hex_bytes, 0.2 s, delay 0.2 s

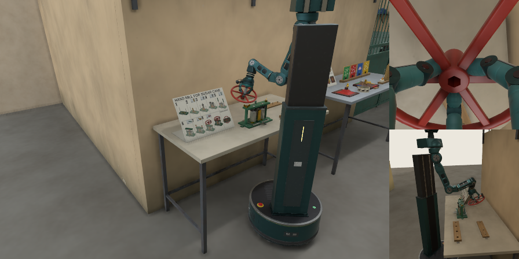R 369 619 2022, -17 91 38, 27 -33 90, 30, tips 0 -23 151, 20 12 151, -20 12 151. Base. Camera 797, -1 41 91, 100 3 0

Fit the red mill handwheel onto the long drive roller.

7AC7766E985171DA3EE5C800800800800800800800800800800800800
